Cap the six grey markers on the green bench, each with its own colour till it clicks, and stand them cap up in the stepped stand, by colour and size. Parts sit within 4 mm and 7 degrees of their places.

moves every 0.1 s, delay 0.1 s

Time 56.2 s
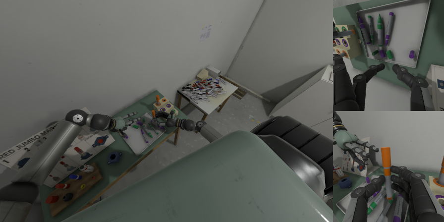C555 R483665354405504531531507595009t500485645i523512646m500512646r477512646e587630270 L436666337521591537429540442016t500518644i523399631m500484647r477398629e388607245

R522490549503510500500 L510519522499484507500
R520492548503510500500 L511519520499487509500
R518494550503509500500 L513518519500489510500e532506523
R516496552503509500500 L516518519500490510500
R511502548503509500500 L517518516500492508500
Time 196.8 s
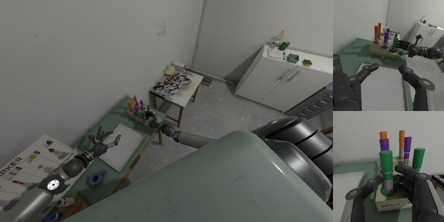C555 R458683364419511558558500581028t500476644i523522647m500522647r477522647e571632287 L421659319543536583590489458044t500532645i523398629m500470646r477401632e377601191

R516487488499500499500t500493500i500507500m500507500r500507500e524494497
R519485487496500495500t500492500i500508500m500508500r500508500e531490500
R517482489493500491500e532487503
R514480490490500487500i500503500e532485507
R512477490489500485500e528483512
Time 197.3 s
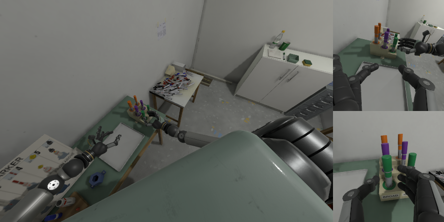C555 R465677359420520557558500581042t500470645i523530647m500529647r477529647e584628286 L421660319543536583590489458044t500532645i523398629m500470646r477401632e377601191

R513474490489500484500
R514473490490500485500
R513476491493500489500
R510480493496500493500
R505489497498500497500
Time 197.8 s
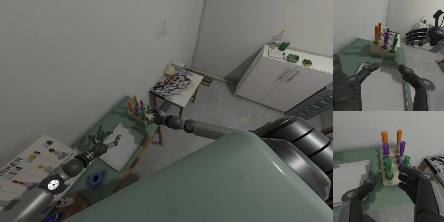C555 R472664354430550550558500581045t500468645i523531647m500531647r477531647e596619292 L421660319543536583590489458044t500532645i523398629m500470646r477401632e377601191

R502496499
hold
hold
hold
hold
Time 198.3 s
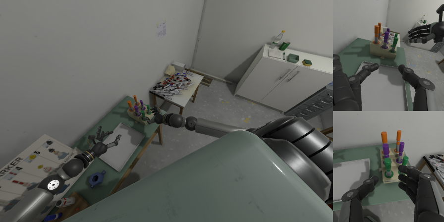C555 R474662353431553549558500581045t500468645i523531647m500531647r477531647e598617293 L421660319543536583590489458044t500532645i523398629m500470646r477401632e377601191

hold
hold
hold
hold
hold
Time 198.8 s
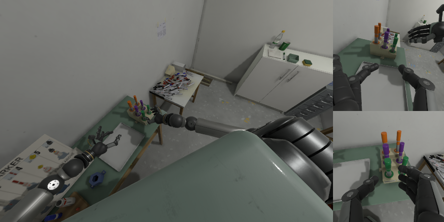C555 R474662353431553549558500581045t500468645i523531647m500531647r477531647e598617293 L421660319543536583590489458044t500532645i523398629m500470646r477401632e377601191

done
